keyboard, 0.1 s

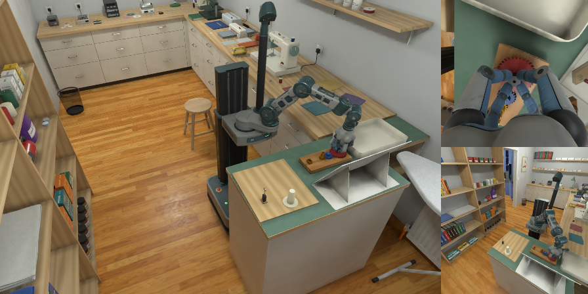R 649 1119 1331, -4 99 11, -5 11 -99, 19, tips 0 -19 157, 19 0 157, 0 19 157, -19 0 157. Base. Camera 2070, -2 63 77, 100 3 0

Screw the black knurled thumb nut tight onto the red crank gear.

> k1 e11 j1 x14
